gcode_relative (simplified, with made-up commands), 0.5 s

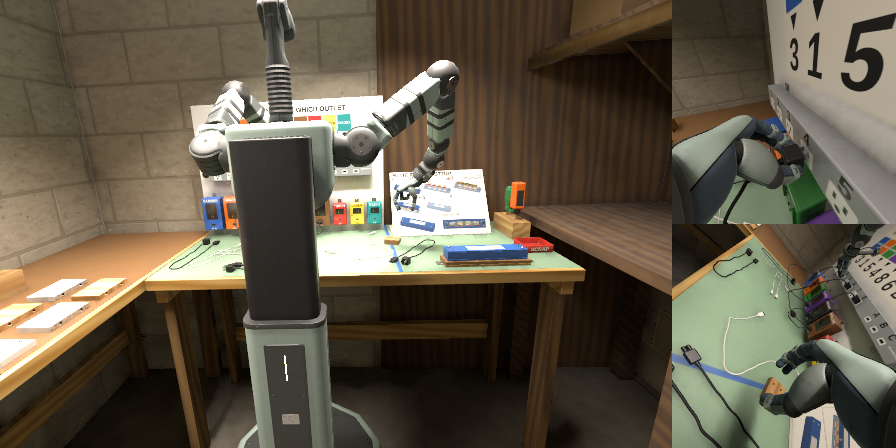R 331 -379 175, 0 0 -100, 42 91 0, 38, tips 13 14 104, 20 65 105, 5 65 105, -8 34 55. L 597 248 291, 71 6 -70, 3 -100 -6, 20, tips 10 -22 105, 19 -54 106, 5 -54 105, -8 -36 47. Base. Camera -906 -188 447, 97 5 -25, 4 -100 -5

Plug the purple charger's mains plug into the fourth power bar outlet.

T1 G91 G1 X0.8 Y-0.2 Z-0.3 A0.0 B0.0 C0.0 S38.6
T2 G91 G1 X-0.5 Y1.8 Z-0.5 A0.0 B0.0 C0.0 S21.6
T2 M100 (thumb) -3.2 16.7 3.8
T2 M100 (index) 0.0 -9.4 2.1
T2 M100 (middle) 0.0 -8.7 2.5
